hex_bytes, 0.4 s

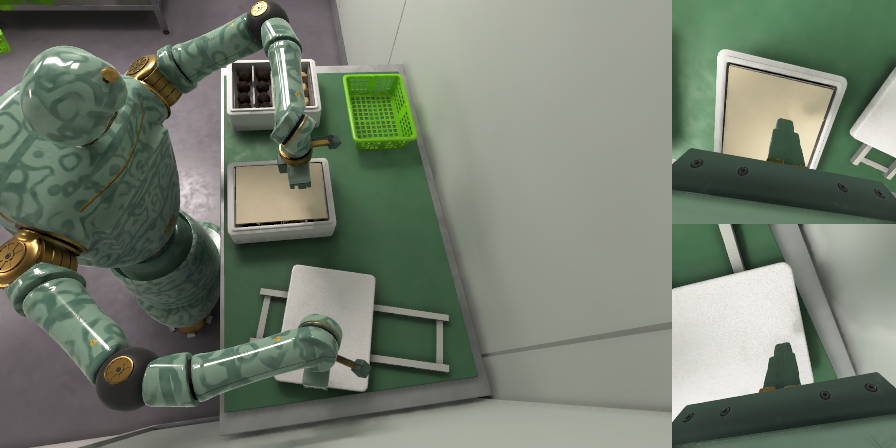R 43 832 38, 9 99 -13, -13 -12 -99, 0. L -15 774 456, 9 100 1, 11 0 -99, 0. Base. Camera 921, 8 91 41, 100 -9 0

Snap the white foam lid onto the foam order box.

842A548C773C6D57C8FFF9CCC8D8D37D38AA95AFF9800800800
